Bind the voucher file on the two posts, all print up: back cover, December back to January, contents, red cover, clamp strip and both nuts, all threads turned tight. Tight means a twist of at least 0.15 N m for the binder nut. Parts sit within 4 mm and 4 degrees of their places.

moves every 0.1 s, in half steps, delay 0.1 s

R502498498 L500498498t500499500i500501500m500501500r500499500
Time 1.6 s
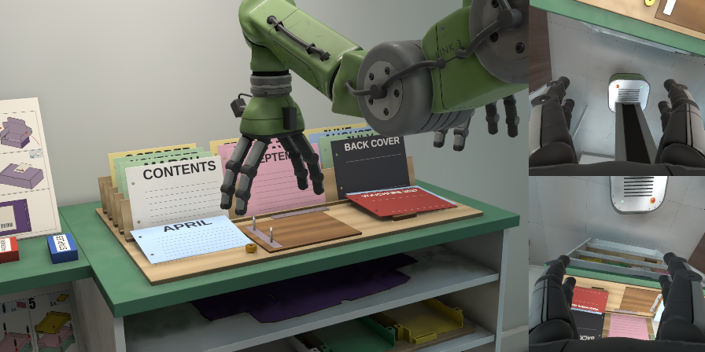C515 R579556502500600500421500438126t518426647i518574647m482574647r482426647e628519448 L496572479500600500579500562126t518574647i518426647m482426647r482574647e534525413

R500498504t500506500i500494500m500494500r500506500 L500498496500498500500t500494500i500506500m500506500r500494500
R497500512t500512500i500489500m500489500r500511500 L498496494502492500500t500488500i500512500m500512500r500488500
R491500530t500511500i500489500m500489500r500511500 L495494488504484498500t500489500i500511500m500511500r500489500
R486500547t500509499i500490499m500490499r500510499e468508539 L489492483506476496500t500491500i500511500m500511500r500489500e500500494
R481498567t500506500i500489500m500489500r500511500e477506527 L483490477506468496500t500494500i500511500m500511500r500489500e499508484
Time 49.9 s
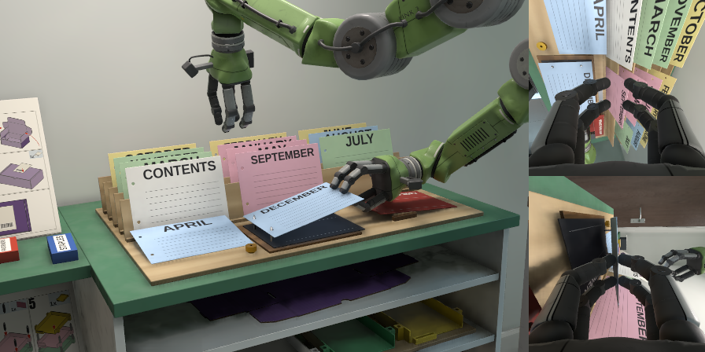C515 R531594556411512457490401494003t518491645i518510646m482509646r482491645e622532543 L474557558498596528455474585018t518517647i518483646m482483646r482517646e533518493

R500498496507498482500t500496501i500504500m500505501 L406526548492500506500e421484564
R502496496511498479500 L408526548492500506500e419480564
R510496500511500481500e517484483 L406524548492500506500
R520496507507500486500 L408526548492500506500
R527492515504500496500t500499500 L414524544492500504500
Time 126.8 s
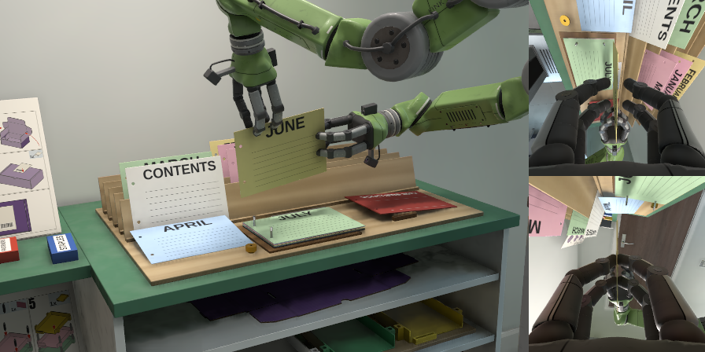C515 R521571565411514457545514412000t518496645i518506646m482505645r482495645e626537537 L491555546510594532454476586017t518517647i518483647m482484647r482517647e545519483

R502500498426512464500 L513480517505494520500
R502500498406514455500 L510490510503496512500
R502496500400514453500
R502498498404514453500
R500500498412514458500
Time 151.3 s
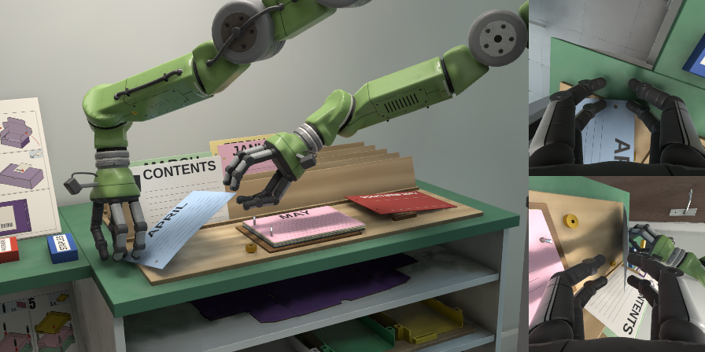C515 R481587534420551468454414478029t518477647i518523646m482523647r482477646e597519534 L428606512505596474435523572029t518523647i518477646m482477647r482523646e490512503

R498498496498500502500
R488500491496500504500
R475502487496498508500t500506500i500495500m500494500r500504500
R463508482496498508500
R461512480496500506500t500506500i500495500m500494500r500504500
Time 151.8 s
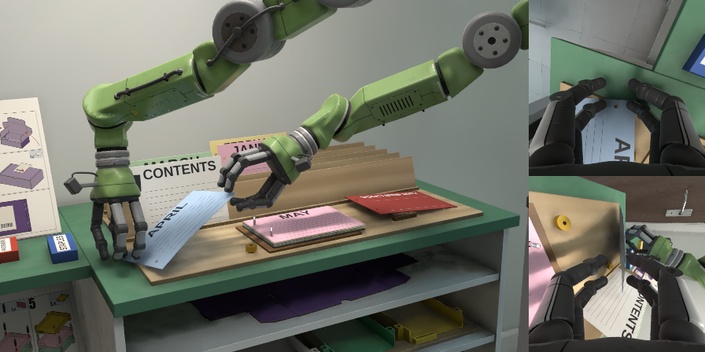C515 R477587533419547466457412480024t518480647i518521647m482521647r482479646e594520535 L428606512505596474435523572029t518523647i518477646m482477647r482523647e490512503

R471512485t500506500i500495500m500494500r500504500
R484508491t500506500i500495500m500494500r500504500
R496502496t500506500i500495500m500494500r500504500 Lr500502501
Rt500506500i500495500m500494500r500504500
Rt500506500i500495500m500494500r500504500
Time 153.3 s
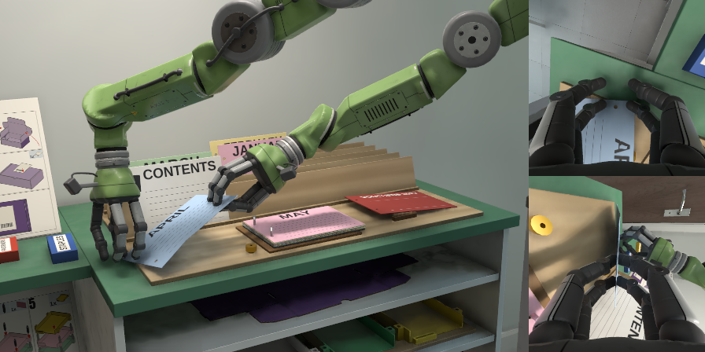C515 R471590530418546466458411482000t518496646i518506646m482504646r482493646e586520535 L428606512505596474435523572029t518523647i518477646m482477647r482522646e490512503

Rm500458464r500541467
Lr500503501
Lt500497500i500502500m500503500r500499501
L506488498t500495500i500505500m500505500r500496500
L506472498t500495500m500505500r500496500
L502444498t500499500i500501500m500501500r500499500
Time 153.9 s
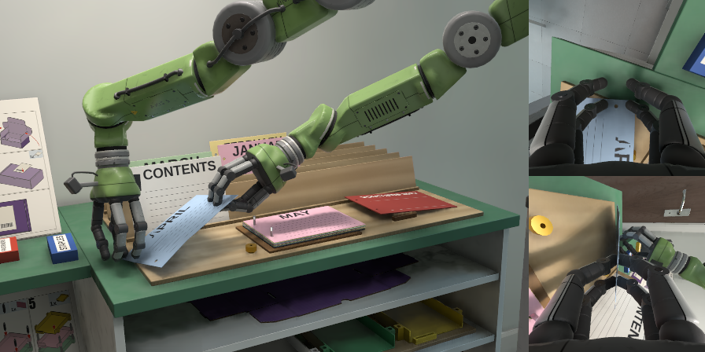C515 R471590530418546466458411482000t518496646i518507646m482504646r482494645e586520535 L428606512506596474435523572023t518519647i518480646m482480647r482521647e490513502

R506496498 L504420498t500492497i500512496m500513496r500487496
R506490498502502504500 L514404503502502500500t500499500i500502500m500502500r500498500
R508482500500506508500 L529402511506502500500t500494498i500508497m500508497r500492497
R516468503499510514500 L551414526512504501500t500503502i500496502m500495502r500504502
R532460506499514518500 L572430538518508501500
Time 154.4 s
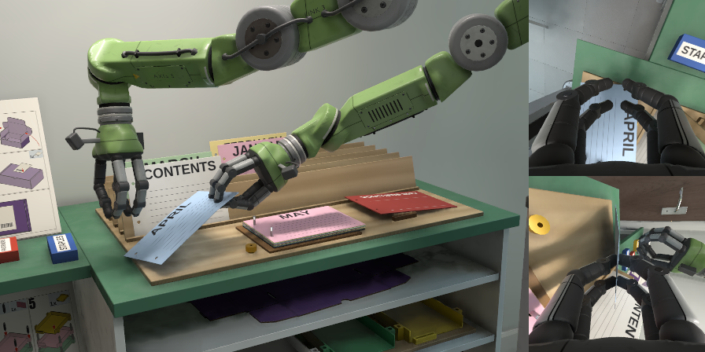C515 R471588530416543468461410483000t518496646i518507646m482504646r482494645e589521534 L431585514504597477436520574010t518513645i518488644m482488645r482513645e499515499

R563472515499516518500 L586444544522510501500m500495502
R591490524497514516500 L590450546524508503500
R605506529497512516500e613554483 L592454546524508501500e573508480
R605510531497510514500e605548481 L590456548524510501500e569504479
R605514531499510512500 L588456548524510501500
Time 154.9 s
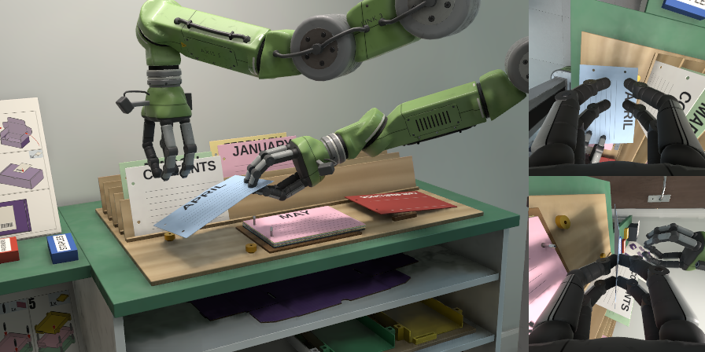C515 R490584536407531478471405488000t518497646i518507646m482504645r482494645e612531529 L453572526500600496441503581017t518517647i518483647m482483647r482517647e519519494

R605514531499510512500 L588458548524510501500
R605516529499510514500 L588458548524510501500
R605514529497508514500 L590456548524508501500
R605514531497510512500 L590456548526508501500
R603512531497510512500 L590456548526510501500
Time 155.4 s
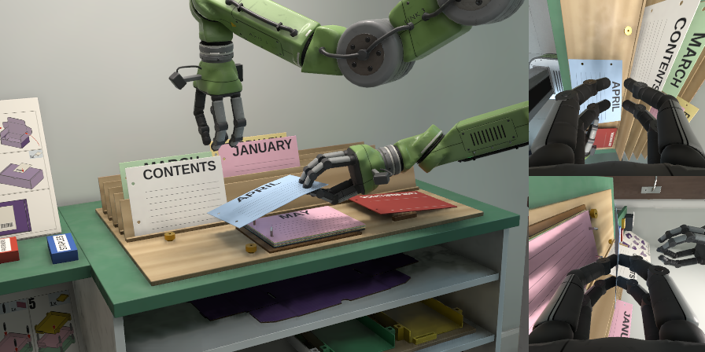C515 R516587544403521485480402491000t518497646i518507646m482504645r482494645e636538523 L474561539498598517448484584017t518517647i518483647m482483647r482517647e536521488

R597512527499510512500 L584460544522510501500
R583510524500508510500 L572466540520508501500
R559508517500506508500 L553476529516506501500
R536506510 L533486518510504500500
R518504503 L514492509
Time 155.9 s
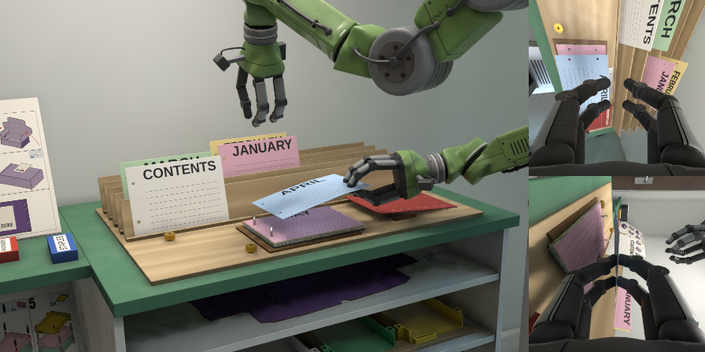C515 R535589550401514491487401493000t518497646i518507646m482504645r482494645e648539515 L491553548497594533454470584017t518517647i518483647m482483647r482517647e547524482

hold
hold
R500498500500502502500
hold
hold
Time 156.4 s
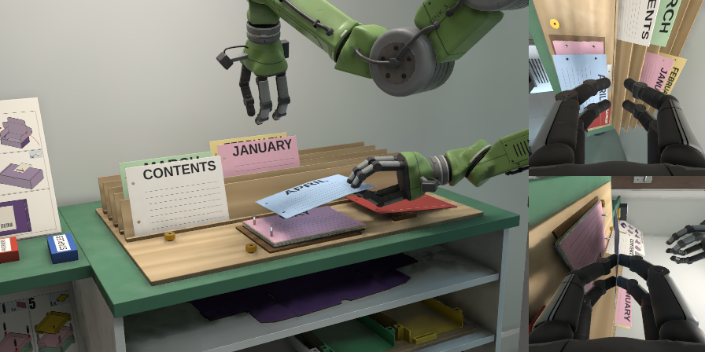C515 R537590551401513492488401493000t518497646i518507646m482504645r482494645e648539514 L493552550497594534455468583017t518517647i518483647m482483647r482517647e548524482

R494500496502500498500
R486500491502500494500
R479500487504498492500
R477500485504500490500
R477500485504500490500
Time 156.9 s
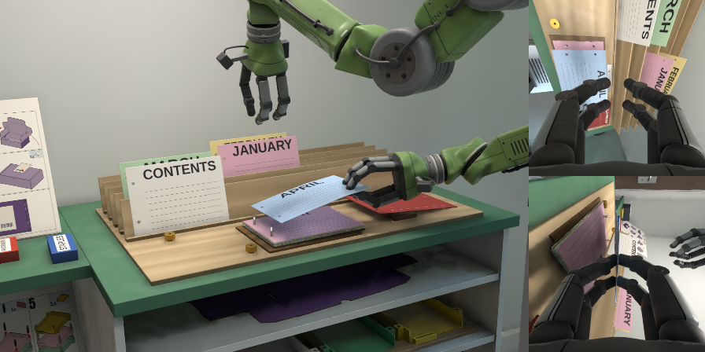C515 R534590549402517492484402491000t518497646i518507646m482504645r482494645e648539515 L493552550497594534455468583017t518517647i518483647m482483647r482517647e548524482

R485502487502500492500
R492506494
R498514498t500531478i500457467m500458463
R500514498
R502510500
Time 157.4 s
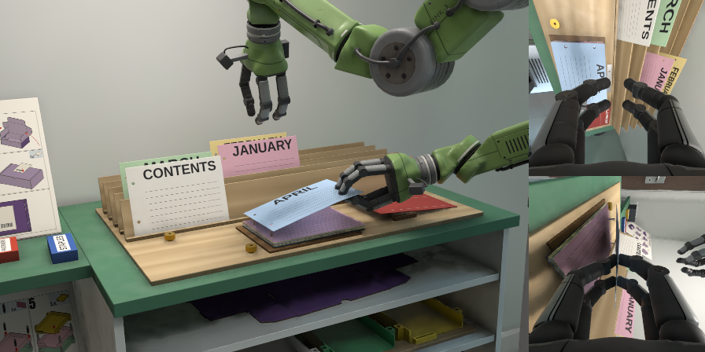C515 R531592547403521493480403490000t518497646i518507646m482504645r482494645e648539517 L493552550497594534455468583017t518517647i518483647m482483647r482517647e548524482

R502506500
R502508500
R502508500
R502506500
hold
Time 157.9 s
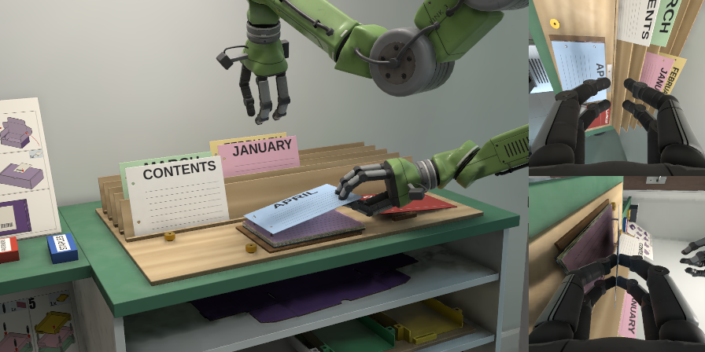C515 R531595548403521493480403490000t518497646i518507646m482504645r482494645e647539517 L493552550497594534455468583017t518517647i518483647m482483647r482517647e548524482

hold
R502500498
hold
Rt500524484i500465477m500465474r500533477 L500500498
Rt500509495i500487494m500487493r500513494 L490502504498500500500
R502500500t500499500i500500501m500501500r500500501 L476508509494500500500
R500502500t500499500i500501500r500499500 L451516518488500501500
R500504500t500499500i500502500m500501500r500499500 L429522525484502503500
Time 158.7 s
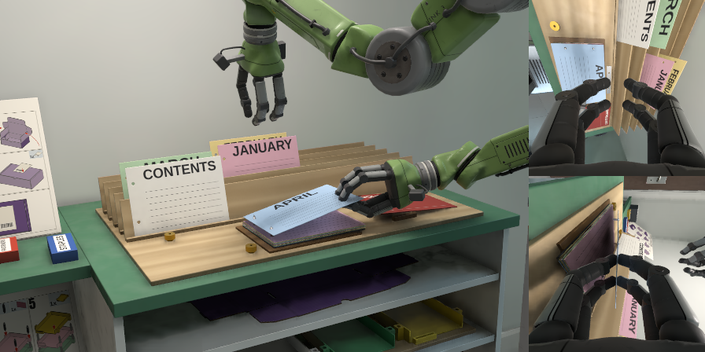C515 R531595548403521493480403490000t518495646i518507646m482505646r482493646e646540517 L490553550498594533455470584017t518517647i518483647m482483647r482517647e545524484

Rt500499499i500502499m500501499r500498499 L408528532480502505500
R500502500502500498500t500494499i500505499m500506499r500495499 L400532535476502505500
R502500498502500496500t500490500i500509500m500511500r500490500 L396532537476502505500
R502498498504500492500i500507501m500509501r500492501 L396532537476502505500
R504498498507500484500i500504501r500496501 L396532535476500507500
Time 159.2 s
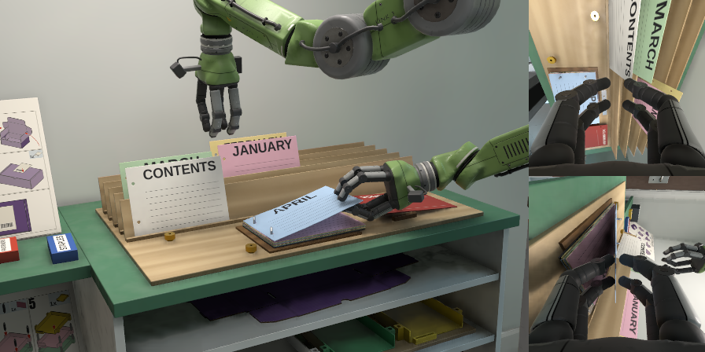C515 R531596548403522493479403489006t518490646i518511646m482509645r482489646e646540517 L470560557497599517457484589017t518517647i518483647m482483647r482517647e526518500

R506496500511500479500 L400530535476500507500
R512498503511500481500 L406528534478502507500
R520498509509500486500 L414524530482502507500
R529498513504500492500 L437518523488502505500
R537494518 L463510514492500506500
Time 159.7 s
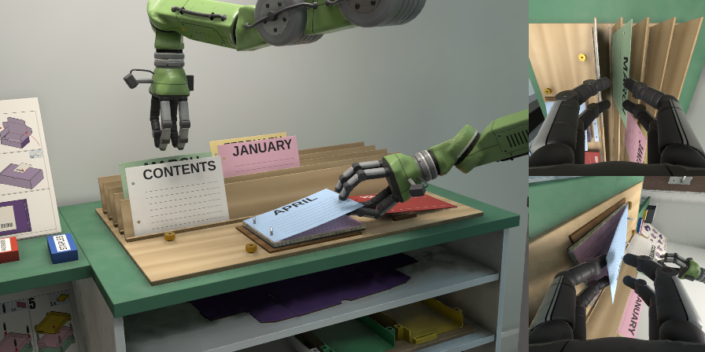C515 R533596549407537495464408482018t518483646i518517647m482517646r482483647e649535516 L442569566494600493458503591018t518517647i518483647m482483647r482517647e505506519

R535486526502498504500 L486504505
R524472535506496510500 L498498500
R500450550511492519500
R481434561515490523500
R471428565515488525500
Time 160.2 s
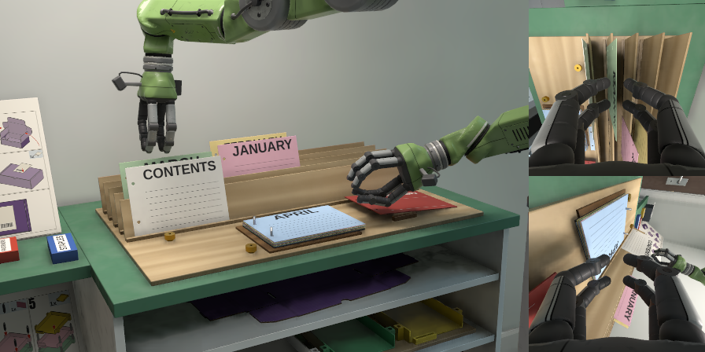C515 R539590557406533494470408477018t518483646i518517647m482517646r482483647e648535514 L437570568492599490458506591018t518517647i518483647m482483647r482517647e500501524

R473434559513490523500
R482452543509492516500
R491468526508496510500
R500484510504498506500
R502492500
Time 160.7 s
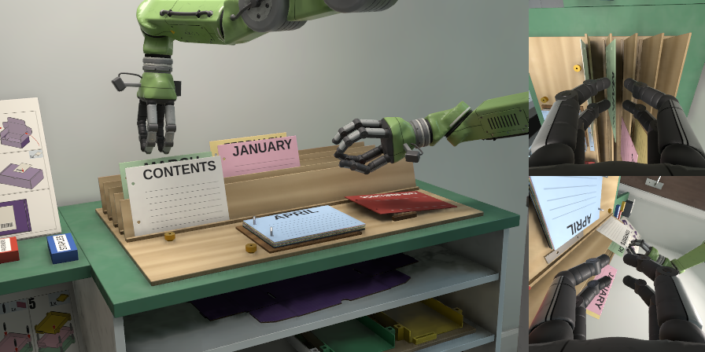C515 R533577569402518489486407466018t518483646i518517647m482517646r482483647e640536521 L436571568492599490458506591018t518517647i518483647m482483647r482517647e500501524

hold
hold
hold
hold
R502500500
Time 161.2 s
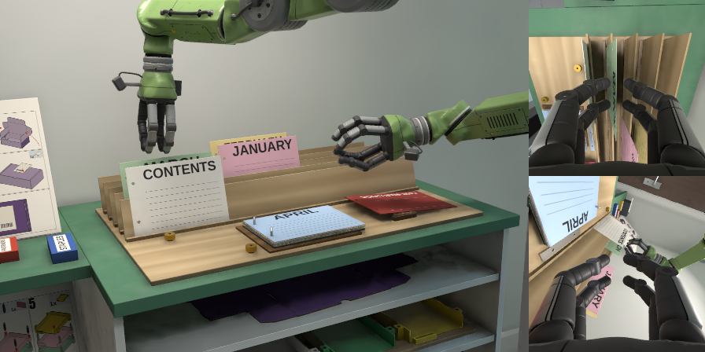C515 R532575570402516489488407465018t518483646i518517647m482517646r482483647e640537522 L437570568491599490458506591018t518517647i518483647m482483647r482517647e500501524

R502502498
hold
hold
R502498500
hold
R502498500502500500500t500499500i500501500m500501500r500499500 L504502498
